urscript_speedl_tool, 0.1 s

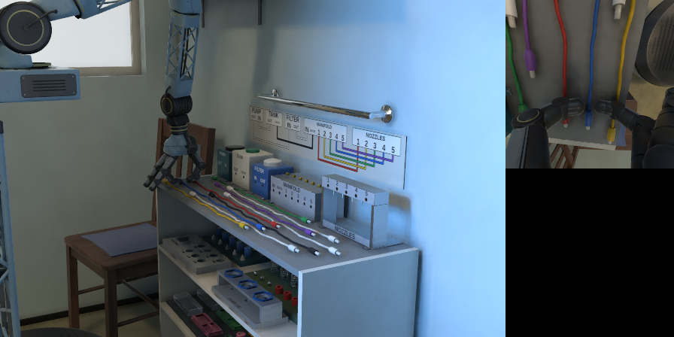R -237 479 2003, 7 100 4, -88 8 -47, 14, tips 0 -20 158, 30 125 156, 0 17 160, -30 125 157. Camera 491, 0 21 98, 100 0 0

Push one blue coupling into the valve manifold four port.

speedl(in_tool([0.004, -0.001, 0.020, 0.00, 0.00, 0.00]), a=5)
rq_move(231)
set_thumb([0.000, 0.000, 0.000])
set_index([0.000, 0.000, 0.000])
set_middle([0.000, 0.000, 0.000])
set_ring([0.000, 0.000, 0.000])
